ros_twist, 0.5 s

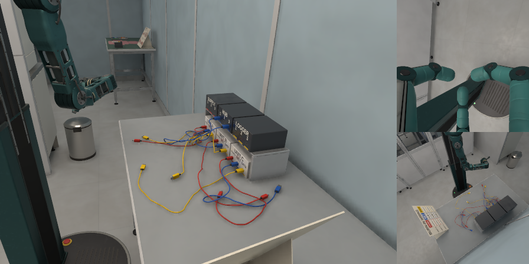R 13 368 121, -58 17 -80, 76 -23 -61, 28, tips 0 -22 137, 19 11 136, -19 11 137. Base. Camera 420 -945 596, 15 89 -42, 99 -14 3

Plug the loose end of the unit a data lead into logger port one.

twist: {linear: {x: 0.001, y: 0.000, z: 0.000}, angular: {x: 0.00, y: 0.00, z: 0.00}}
gripper: {position: 0.028}
thumb: {thumb_x: 0.000, thumb_y: 0.000, thumb_z: 0.000}
index: {index_x: 0.000, index_y: 0.000, index_z: 0.000}
middle: {middle_x: 0.000, middle_y: 0.000, middle_z: 0.000}
cmd_vel: {linear: {x: 0.000, y: 0.000}, angular: {z: -0.511}}
